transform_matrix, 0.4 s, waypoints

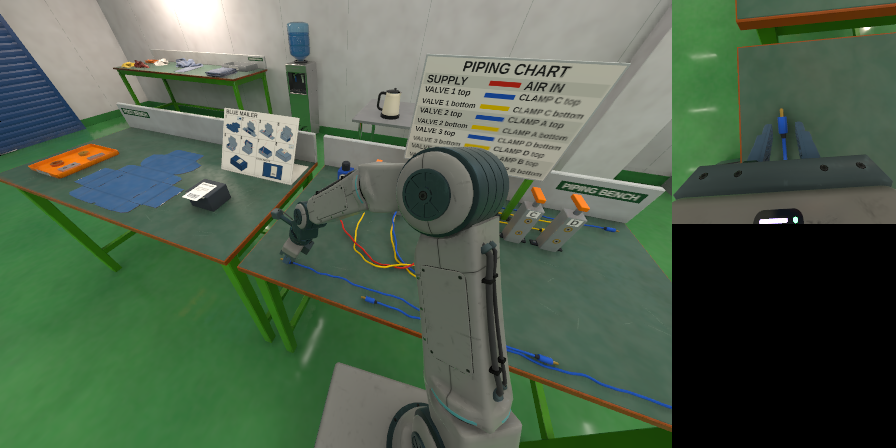R 401 441 38, 3 42 -91, 100 -9 0, 32. Base. Camera 3 173 607, 70 20 -69, 27 -96 0
matrix: 0.080 0.996 0.034 0.401 0.903 -0.087 0.420 0.441 0.422 -0.002 -0.907 0.038; gripper: 0.032
base: 0.000 0.000 0.000

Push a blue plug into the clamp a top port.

matrix: 0.079 0.996 0.036 0.400 0.903 -0.087 0.420 0.444 0.421 -0.001 -0.907 0.015
base: 0.000 0.000 0.001
